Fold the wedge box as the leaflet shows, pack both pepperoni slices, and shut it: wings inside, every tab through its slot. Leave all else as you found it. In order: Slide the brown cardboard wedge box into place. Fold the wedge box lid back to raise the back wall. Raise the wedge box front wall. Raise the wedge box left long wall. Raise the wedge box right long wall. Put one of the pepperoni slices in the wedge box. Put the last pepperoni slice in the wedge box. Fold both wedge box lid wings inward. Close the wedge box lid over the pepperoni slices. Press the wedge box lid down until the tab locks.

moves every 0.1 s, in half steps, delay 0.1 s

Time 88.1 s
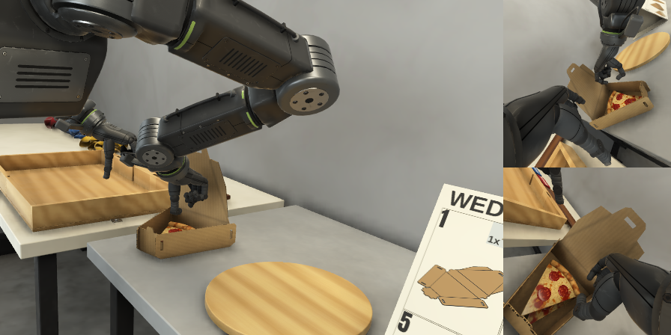C513 R471575475506599512544486589020t515517595i513563597m506537562r492533555l482533550e520501420 L435561496526597500403526497061t513511603i513411604m505464562r492466556l482467550e329507500

Rt499475506i500520504
Rt498485501
Rt499493499i501505499
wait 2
Ri500501500
R508488494t499505501i499490501 L503496498499494498500t500493502i500505502
R523468487t499510501i499484501 L510488500495484494500t500487502i500511502
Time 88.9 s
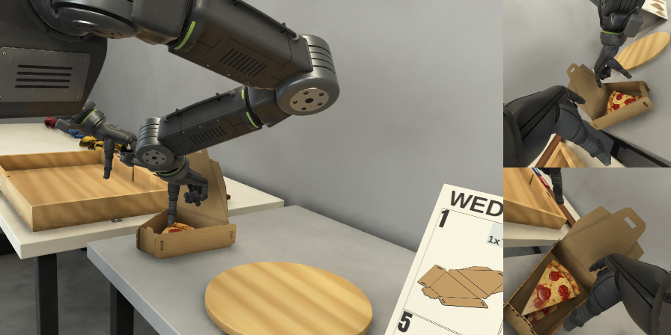C513 R471575475506599512544486589060t513490603i513589604m506537562r492533555l482533550e520501420 L435561496526597500403526497061t513511603i513411604m505464562r492466556l482467550e329507500

R544442478t500513501i500485501 L520480499490470487500t499487501i500511501
R565418469t500512500i500488500e553424438 L528472500485458481500i500511500
R578404464t500511500i500494500e556412420 L536466500480448478500t500495499i500510500
R580396462503502500500t500504500i500496500e555410405 L537464501479442476500t500496499i500505500
R570402470509506505500t500504500e546428400 L538462503477440475500i500504500
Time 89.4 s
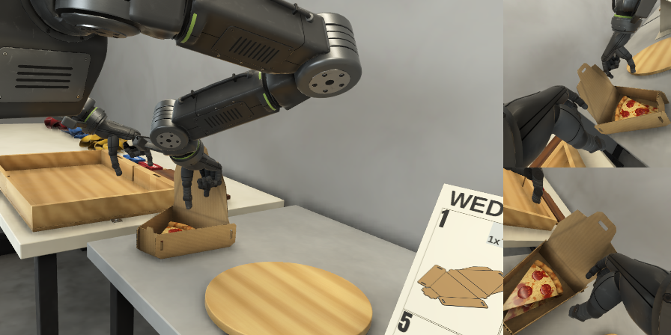C513 R479565471506599513544486589034t513506605i513569605m506537562r492533555l482533550e527492412 L439558497533594499408532477038t512496605i513427606m505464562r492466556l482467550e329513497

R552414482520510509500t500503500i500499500e535452409 L538462503479438473500t500497500i500504500
R530432496534516517500e520486428 L538462503479438473500
R509450511545524521500i500496500 L538462506479438473500t500498500
R495464522552528527500t501508499i501490499m500500498r500501499l500500498 L539464505477440475500t500497500
R485476530556530529500t500501500i500501500m500500501r500500501l500500499 L539470505479442476500
